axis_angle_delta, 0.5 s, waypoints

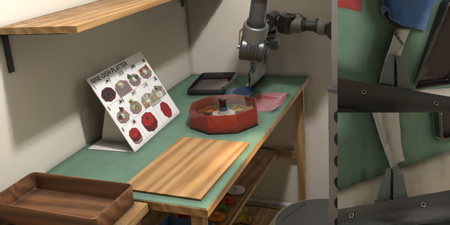R 468 -201 91, 27 -2 -96, 90 36 24, 2. L 404 -33 91, 27 -2 -96, 90 36 24, 2. Base. Camera -1083 1785 695, 72 -62 -31, -68 -73 -10

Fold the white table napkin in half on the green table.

right position: -3.4 -1.3 -2.6; rotation: -0.51 0.86 -0.11 2.2; gripper: 0.3
left position: -3.5 -1.2 -2.7; rotation: -0.29 0.96 0.00 2.4; gripper: 0.3
base: 0.0 0.0 0.0
